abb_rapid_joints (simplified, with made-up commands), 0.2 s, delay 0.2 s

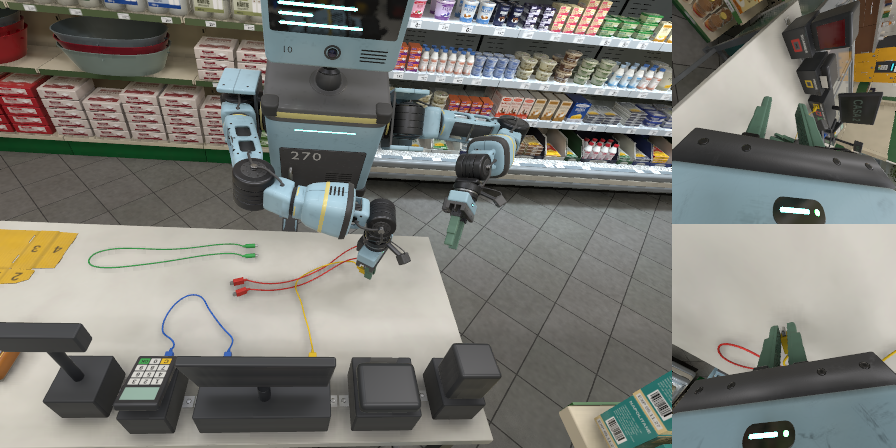R joints 109 -9 -95 74 89 -83 26, 433 140 911, -3 4 -100, 84 -54 -4, 11. L joints 145 97 -120 142 64 -49 100, 435 329 1043, 72 -28 -63, 39 -59 71, 34. Torso joints 439. Base. Camera 1048 -44 1665, -73 9 -68, 3 100 9
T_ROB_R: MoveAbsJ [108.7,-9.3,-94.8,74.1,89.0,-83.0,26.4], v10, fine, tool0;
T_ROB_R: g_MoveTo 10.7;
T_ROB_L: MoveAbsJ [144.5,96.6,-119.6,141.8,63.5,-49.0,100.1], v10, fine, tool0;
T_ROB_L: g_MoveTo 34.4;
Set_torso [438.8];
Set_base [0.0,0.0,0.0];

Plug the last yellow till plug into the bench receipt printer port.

T_ROB_R: MoveAbsJ [107.1,-4.1,-88.2,68.1,97.8,-82.4,22.1], v150, fine, tool0;
T_ROB_R: g_MoveTo 0.0;
T_ROB_L: MoveAbsJ [137.9,79.4,-122.3,143.8,42.7,-49.0,128.1], v400, fine, tool0;
Set_base [0.1,-0.2,0.0];
